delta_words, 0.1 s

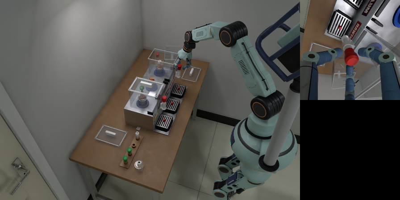R 182 1105 1373, -23 97 10, -90 -25 35, 38, tips 0 -26 144, 22 15 146, -25 14 146. Base. Camera 2078, -1 72 69, 100 2 0

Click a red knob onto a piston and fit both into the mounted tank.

R left 1 up 3 tipaway 0 open 8t500497501i508502501m498501500 B500500500
